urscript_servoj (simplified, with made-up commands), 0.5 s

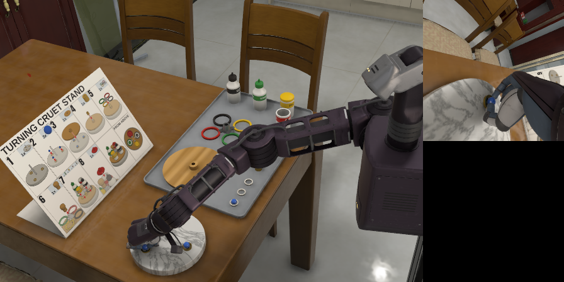R joints 81 -9 -96 46 47 -65 44, 642 99 817, 11 -32 -94, 95 32 1, 5, tips 15 26 90, 15 50 92, 6 38 56, -9 35 50, -18 34 45. Torso joints 570. Base. Camera 196 894 1901, 22 -73 -65, -97 -21 -9
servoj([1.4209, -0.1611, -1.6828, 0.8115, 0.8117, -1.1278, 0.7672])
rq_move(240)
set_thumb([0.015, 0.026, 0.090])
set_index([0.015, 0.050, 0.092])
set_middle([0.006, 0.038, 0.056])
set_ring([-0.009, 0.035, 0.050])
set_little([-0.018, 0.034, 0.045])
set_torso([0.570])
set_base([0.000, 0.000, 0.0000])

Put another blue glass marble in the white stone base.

rq_move(214)
set_thumb([0.014, 0.021, 0.091])
set_index([0.014, 0.056, 0.092])
set_middle([0.006, 0.037, 0.056])
set_ring([-0.009, 0.036, 0.049])
